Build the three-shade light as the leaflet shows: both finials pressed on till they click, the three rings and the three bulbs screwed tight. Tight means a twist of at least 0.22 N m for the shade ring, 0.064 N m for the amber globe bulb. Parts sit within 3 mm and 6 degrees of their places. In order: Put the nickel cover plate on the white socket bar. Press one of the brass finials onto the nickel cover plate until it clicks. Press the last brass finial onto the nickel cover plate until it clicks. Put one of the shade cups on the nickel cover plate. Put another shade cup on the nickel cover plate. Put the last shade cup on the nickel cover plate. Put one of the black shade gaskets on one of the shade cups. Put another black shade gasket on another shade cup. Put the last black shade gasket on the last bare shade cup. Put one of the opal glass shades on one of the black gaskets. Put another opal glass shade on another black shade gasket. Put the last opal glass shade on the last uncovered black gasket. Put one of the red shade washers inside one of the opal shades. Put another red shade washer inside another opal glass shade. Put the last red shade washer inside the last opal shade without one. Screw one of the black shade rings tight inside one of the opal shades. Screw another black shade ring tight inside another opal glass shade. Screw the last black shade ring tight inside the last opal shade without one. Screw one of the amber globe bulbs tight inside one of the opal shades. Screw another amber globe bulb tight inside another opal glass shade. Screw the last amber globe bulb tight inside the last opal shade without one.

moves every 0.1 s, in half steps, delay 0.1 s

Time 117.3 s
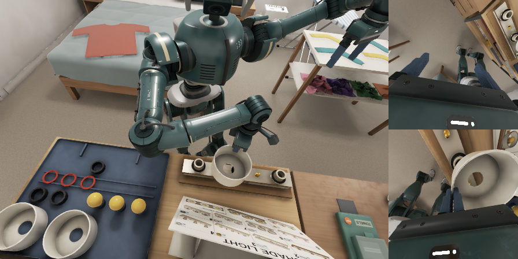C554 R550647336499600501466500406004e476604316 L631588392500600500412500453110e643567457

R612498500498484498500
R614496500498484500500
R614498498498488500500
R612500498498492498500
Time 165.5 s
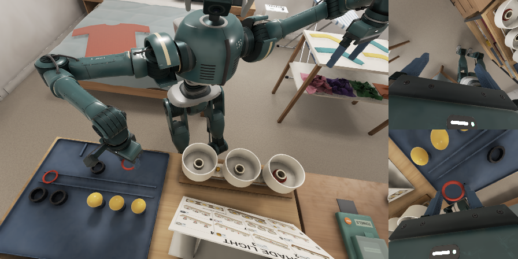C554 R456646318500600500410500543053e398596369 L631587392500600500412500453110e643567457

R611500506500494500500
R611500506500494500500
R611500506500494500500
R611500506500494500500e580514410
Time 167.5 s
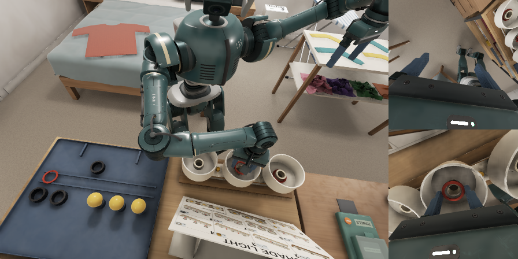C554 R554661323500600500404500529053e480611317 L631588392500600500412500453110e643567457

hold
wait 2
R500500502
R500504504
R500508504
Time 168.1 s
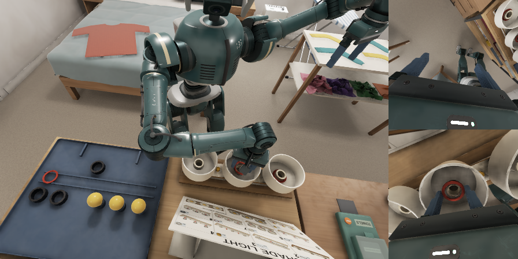C554 R554661324500600500404500529053e479612318 L631588392500600500412500453110e643567458

R500512502
R500514502
R500518500
R500526500
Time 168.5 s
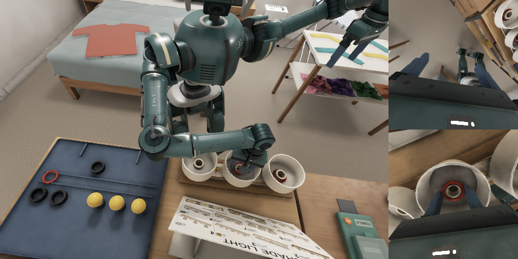C554 R554664324500600500404500529053e479613318 L631588392500600500412500453110e643567458

R500528500
R500518500
hold
hold
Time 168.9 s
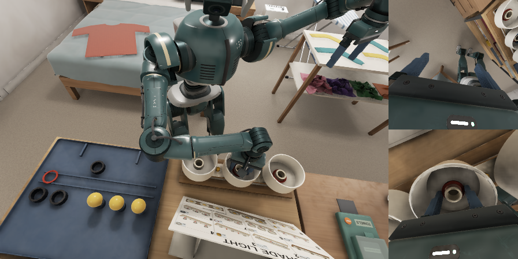C554 R554668324500600500404500529053e479615318 L631587392500600500412500453110e643567458

R500502500500500500515
hold
hold
hold
hold
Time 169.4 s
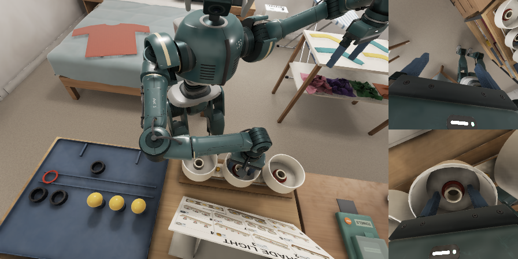C554 R554668324500600500404500529068e479615318 L631588392500600500412500453110e643567458

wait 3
R500484500
R500464500
R500438500
R494422500
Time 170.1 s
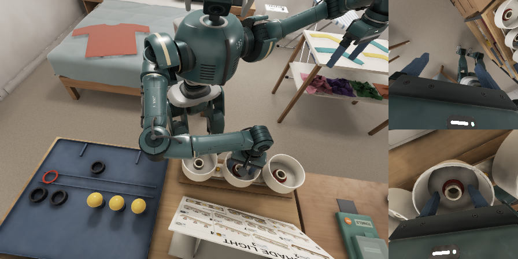C554 R554665324500600500404500529068e479613318 L631588392500600500412500453110e643567458

R468422500
R436436499
R409458495
R397478496500498502500
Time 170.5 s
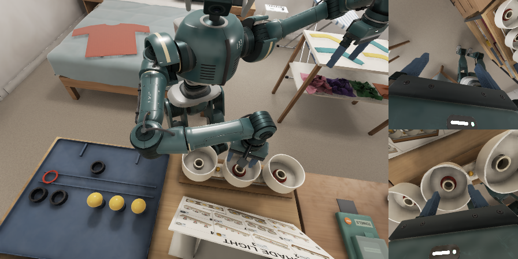C554 R547649324500600500404501529068e473606317 L631588392500600500412500453110e643567458

R391492496
R391498496502496500500
R391502496
R389502496502496502500
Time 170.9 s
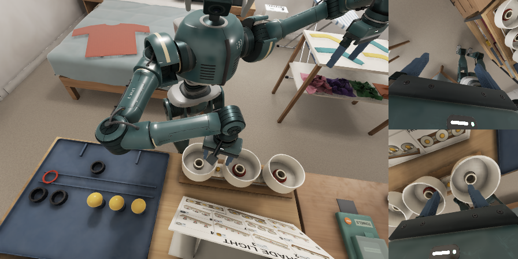C554 R525646323500600499404501527068e451606319 L631588392500600500412500453110e643567458

R389502496502496502500
R391502496
R391502496500496500500
R391500496
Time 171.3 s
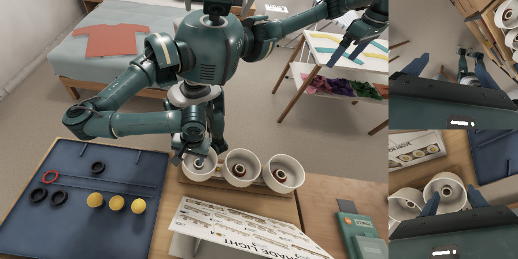C554 R498646322500600500403500525068e422604334 L631588392500600500412500453110e643567458

R391500496502496500500
R391502496
R393500496500496500500
R393500496
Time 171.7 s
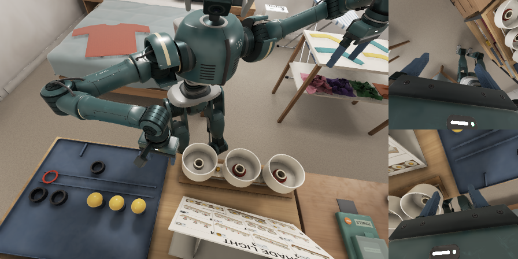C554 R478646321501600500403501522068e408601349 L631588392500600500412500453110e643567458

R391500496500496502500
R391502496e464484589
R391502496500496500500
R393500496
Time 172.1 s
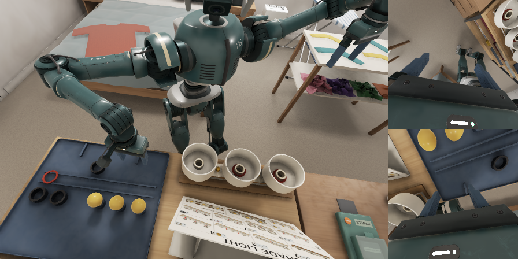C554 R454646320500600500402500520068e398596370 L631587392500600500412500453110e643567458

R391500496500496500500
R391500496500496500500e492494559
R391500496500496500500e496498548
R391502496500496500500e497498540
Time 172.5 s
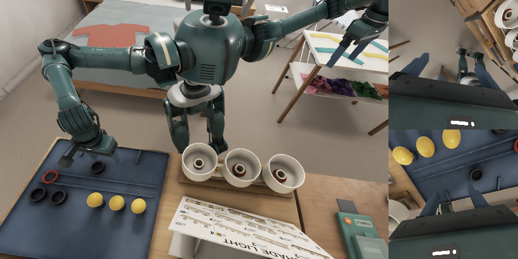C554 R431646319501600500401501517068e395593385 L631588392500600500412500453110e643567458

R391502496500496502500e498494532
R393500494500496502500e499496520
R393500494e499502514
R391502496500496500500
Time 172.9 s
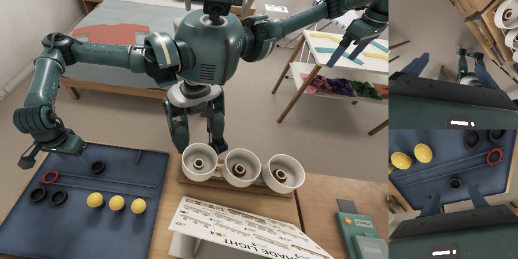C554 R405646318500600500401500514068e394593393 L631588392500600500412500453110e643567458

R391504496
R393508494
R397520494
R405536495e500514474
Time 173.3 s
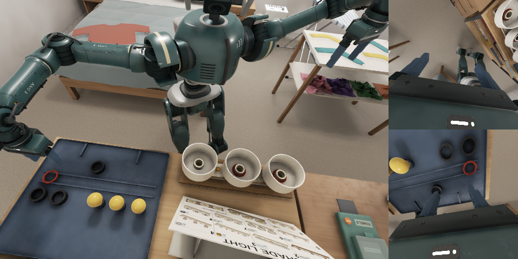C554 R384647317501600500401501512068e394593392 L631588392500600500412500453110e643567458

R438566497
R470590496
R492592497
R500578498
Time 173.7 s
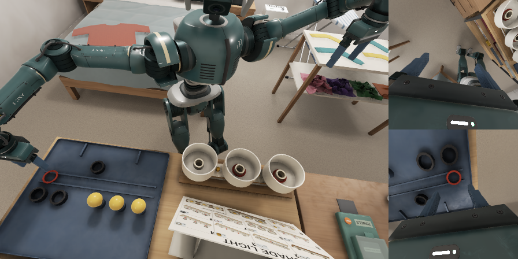C554 R370660317501600500401501512068e394595387 L631588392500600500412500453110e643567458

R502556498e501512492
R502536498e502510496
R500518500e500508500
hold
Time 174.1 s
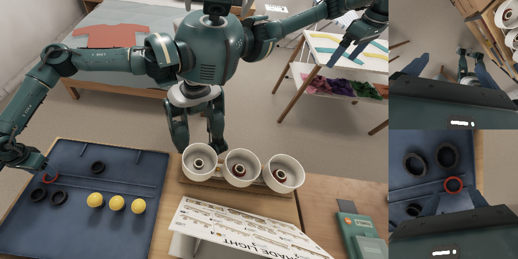C554 R370673316500600500401500512068e395598384 L631588392500600500412500453110e643567457

hold
hold
hold
R502510500
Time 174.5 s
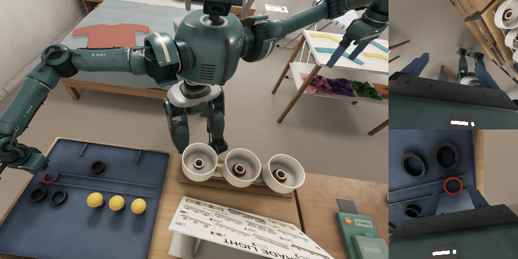C554 R370674317500600500401500512068e395598384 L631588392500600500412500453110e643567458

R502522500
R500528498
R500530500
R500524500
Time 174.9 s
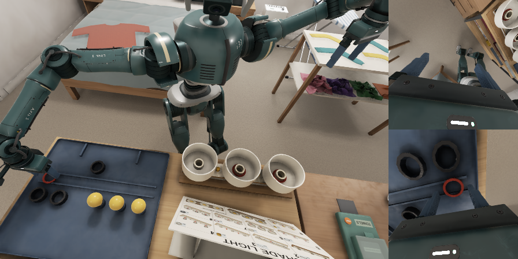C554 R370678317500600500401500512068e395599383 L631588392500600500412500453110e643567458

R500518500
hold
hold
R500500500
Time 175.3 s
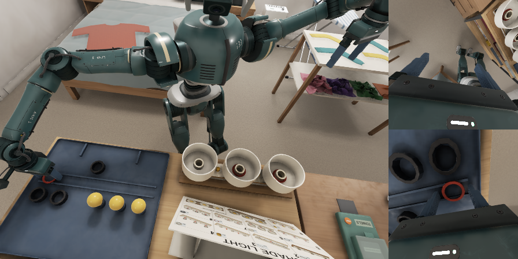C554 R370682317500600500401500512068e395599382 L631588392500600500412500453110e643567458

hold
R500500500500498500475
hold
hold
hold
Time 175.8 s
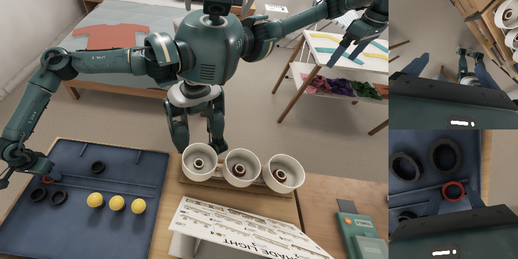C554 R370682316500600500401500511054e395599382 L631588392500600500412500453110e643567458

hold
hold
R500482500
R500460500
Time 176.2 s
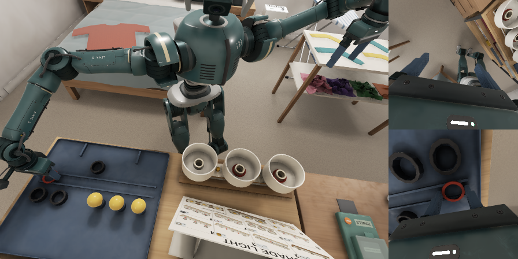C554 R370681316500600500401500511053e395599382 L631588392500600500412500453110e643567458

R500436502
R500416502e498488524
R500400500e500488524
R506396500e499488516
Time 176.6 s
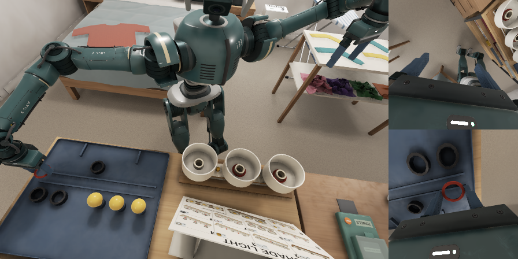C554 R370666317500600500401500511053e394597386 L631588392500600500412500453110e643567458

R534408501
R566426503
R593456505
R607478506
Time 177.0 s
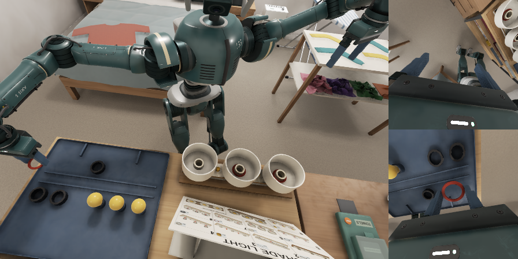C554 R379648317500600499401500511053e394594390 L631588392500600500412500453110e643567458

R613492508e499502516
R615498506
R615500506
R615502506
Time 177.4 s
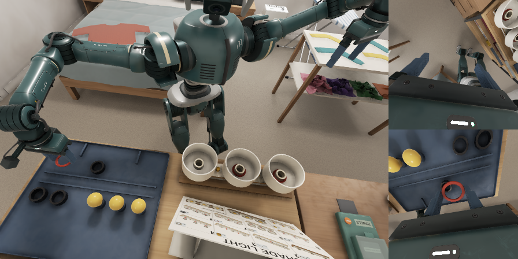C554 R403646318500600500401500511053e394593393 L631587392500600500412500453110e643567458

R615500508500500500500e500506478
R615500508
R615500506
R615500508
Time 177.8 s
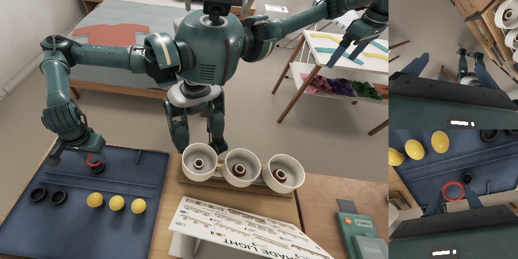C554 R427646320499600499401499511053e394593389 L631588392500600500412500453110e643567458

R613500508
R611500508
R611500508
R613500510
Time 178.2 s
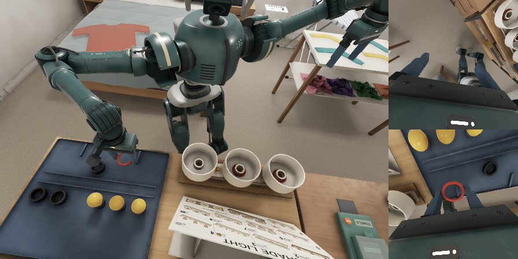C554 R452646322500600500401500511053e396594375 L631588392500600500412500453110e643567458

R613500510500500500500
R611500510
R611498510
R613498510e577522396
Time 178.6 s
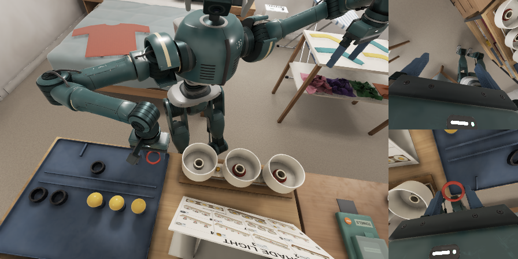C554 R476646324500600500401500511053e405599354 L631588392500600500412500453110e643567458

R613500508e587516403
R611504508498500500500e600516410
R609516510
R603526508
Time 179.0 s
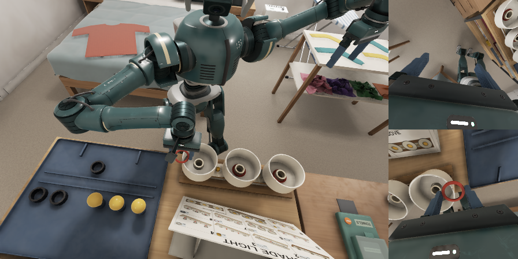C554 R500647326500600500401500512053e424604333 L631588392500600500412500453110e643567457

R575546506
R542562505
R518554501
R506538500
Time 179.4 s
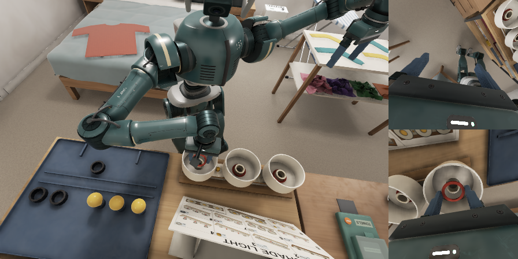C554 R514657328500600500401500512053e439610324 L631588392500600500412500453110e643567457

R500520500
hold
hold
hold
hold
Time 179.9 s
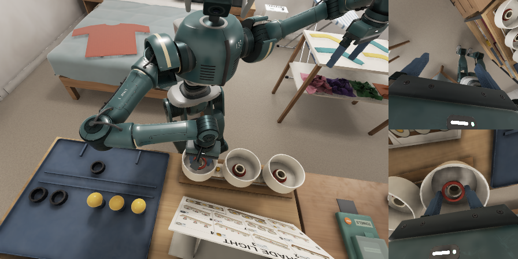C554 R515661327500600500401500512053e440612324 L631588392500600500412500453110e643567457

R498502502
R496506506
R496510504
R498512502
R500516500
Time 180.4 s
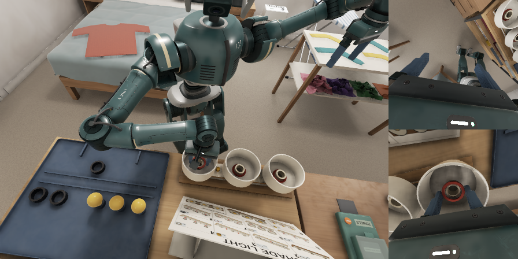C554 R514662328500600500401500512053e439612324 L631588392500600500412500453110e643567457

R500518500
R502524500
R500528500
R500518500
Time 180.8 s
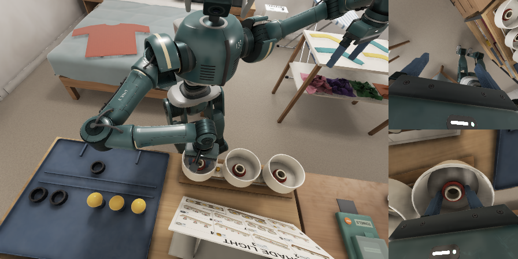C554 R514667328500600500401500512053e439614325 L631588392500600500412500453110e643567457

R500506500
hold
hold
R500504500500500502515
hold
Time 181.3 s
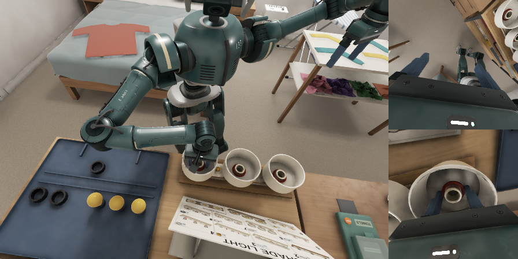C554 R514668328501600500401501512053e439615325 L631588392500600500412500453110e643567457

hold
hold
hold
hold
R500486500
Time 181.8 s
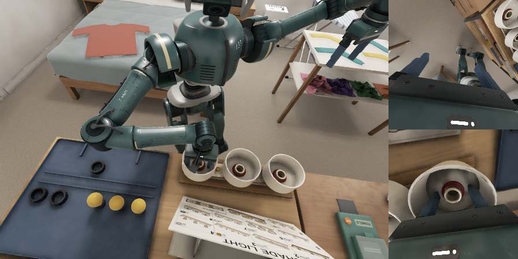C554 R514668328500600500401500511068e439615325 L631588392500600500412500453110e643567457

R500466500
R500440500
R496424500
R470422496e475460508
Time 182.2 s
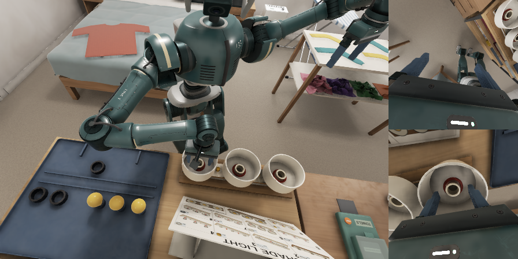C554 R514659328500600500401500512068e439612324 L631588392500600500412500453110e643567457

R439432492
R415456488500492500500
R401480489502482500500
R395492488502476500500
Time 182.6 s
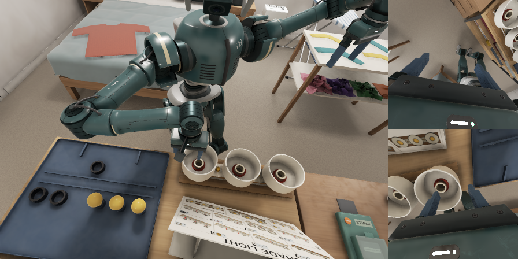C554 R500647326500600499400500507068e429605329 L631588392500600500412500453110e643567458

R395498490500472500500
R393502494500470500500
R393500494502468500500
R394500498502468500500
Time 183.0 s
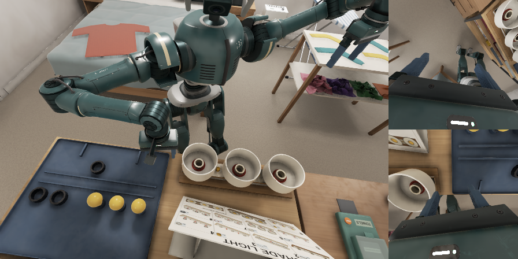C554 R477646324501600499401500487068e409601348 L631588392500600500412500453110e643567458

R394500500500470500500
R392502504500470500500e460482605
R392502506500468500500e471488600
R394500506500468500500e479484596
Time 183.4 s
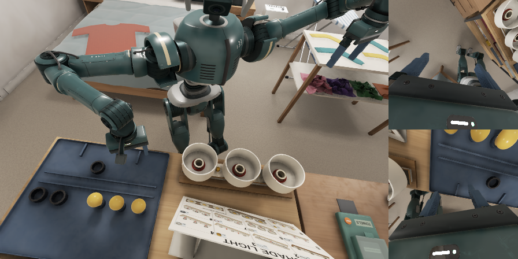C554 R454646325501600500407501465068e398595371 L631587392500600500412500453110e643567458

R394502508500468502500e488482585
R394502510500470502500e494490577
R394506510500472500500e497496570
R396516510500480500500e500494560
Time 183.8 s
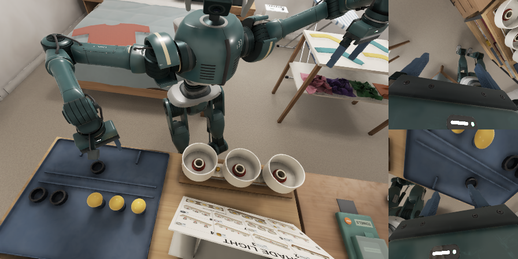C554 R431647326500600500417500445068e394593390 L631588392500600500412500453110e643567458

R402530507500488500500e501498546
R430556505e502500524
R460580503e500502506
R484586501e499506492
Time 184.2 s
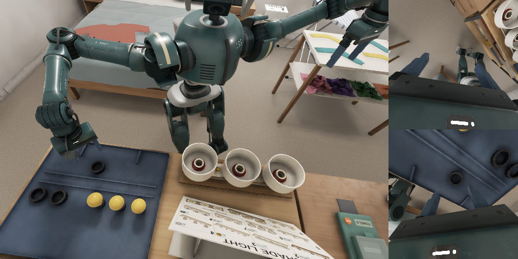C554 R413656328501600500421501438068e395592400 L631588392500600500412500453110e643567458

R496576500e497508490
R500556500
R500536500
R500518500
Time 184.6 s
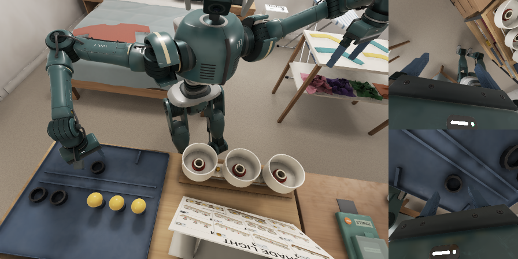C554 R412671328500600500421500438068e394594397 L631588392500600500412500453110e643567458

hold
hold
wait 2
R502514498500490500500
R502528498500484500500
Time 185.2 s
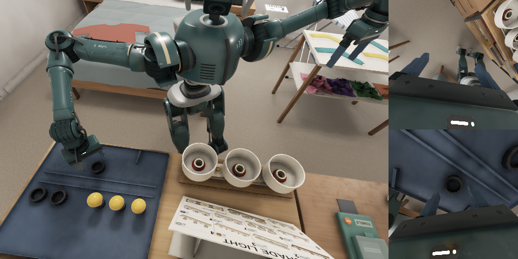C554 R412672328500600500422500438068e394594397 L631588392500600500412500453110e643567458

R500536500500488500500
R500538500
R500532500
R500522500
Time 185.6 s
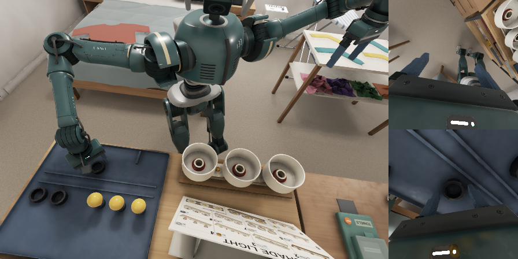C554 R412680328500600500427500432068e394594394 L631588392500600500412500453110e643567458

R500510500
hold
hold
R500500500500498500474
hold
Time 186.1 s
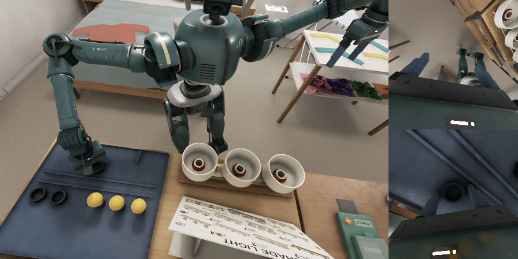C554 R412682328500600500426500432068e394594393 L631588392500600500412500453110e643567458

hold
hold
hold
hold
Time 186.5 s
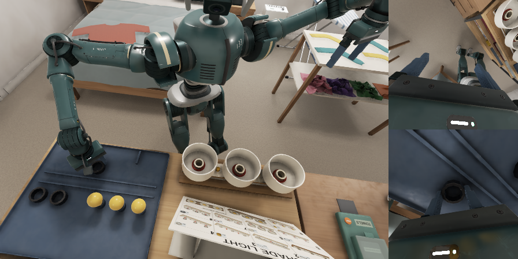C554 R412682328500600500427500432052e394594393 L631588392500600500412500453110e643567458

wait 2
R500482500e501504508
R500462500e499502520
R500438500e500498526
R500418500e502490524
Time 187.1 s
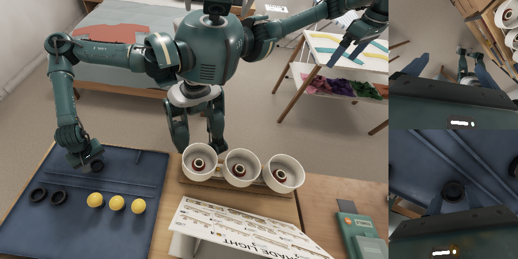C554 R412676328500600500427500432052e394595395 L631587392500600500412500453110e643567458

R500404500e502492526
R506398500
R532412498
R564434497500498500500
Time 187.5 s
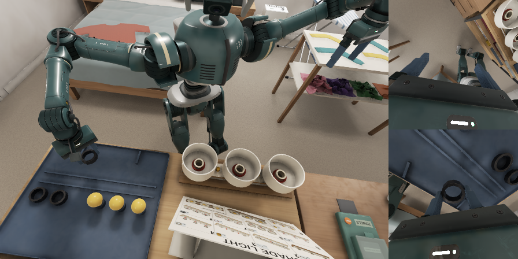C554 R413656327500600499427499432052e395593400 L631587392500600500412500453110e643567458

R590462493500490500500
R604482492502478500500e498508444
R610494492502462500500e501514428
R610498494500450500500e504512423
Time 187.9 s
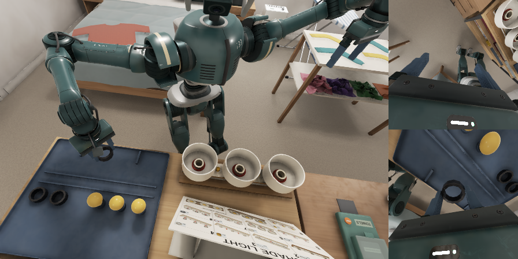C554 R433648326500600500435500424052e394592393 L631588392500600500412500453110e643567458

R610500494500438500500e511516411
R610498494500432500500
R610498492500430498500
R610500492500428498500
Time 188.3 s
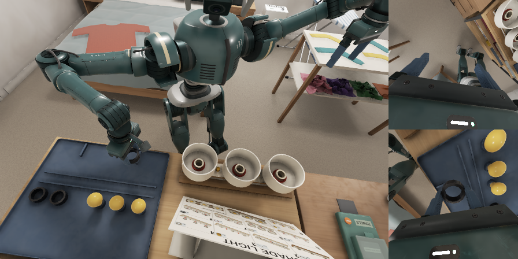C554 R456648325499600500477500403052e397596374 L631587392500600500412500453110e643567458

R610500492500428500500
R610500494500430500500
R610500494500430500500
R610500492500428500500
